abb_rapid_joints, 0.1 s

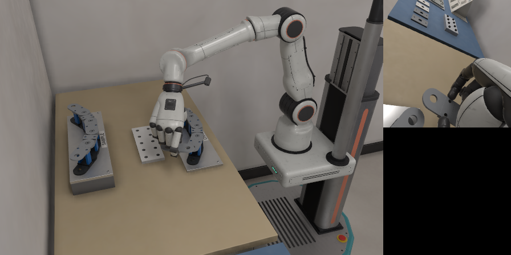R joints -2 10 98 20 72 -102, 597 151 88, 0 2 -100, 38 92 2, 23, tips 24 36 154, 24 97 156, 9 64 89, -15 61 79, -32 60 72. Torso joints 354. Base. Camera 809 1116 828, -22 -81 -55, -96 27 0
MoveAbsJ [-1.6,10.2,97.6,19.7,72.3,-102.1], vmax, fine, tool0;
g_MoveTo 22.7;
Set_thumb [24.0,36.5,154.2];
Set_index [24.2,96.9,156.0];
Set_middle [9.3,64.1,88.8];
Set_ring [-14.8,61.0,79.2];
Set_little [-31.6,59.8,71.9];
Set_torso [354.1];
Set_base [0.0,0.0,0.0];

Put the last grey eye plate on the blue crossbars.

MoveAbsJ [4.3,6.5,100.9,18.5,73.0,-101.7], vmax, fine, tool0;
g_MoveTo 7.3;
Set_thumb [24.4,40.8,152.9];
Set_index [24.7,92.4,154.2];
Set_ring [-15.1,61.4,78.7];
Set_little [-31.0,59.7,71.9];
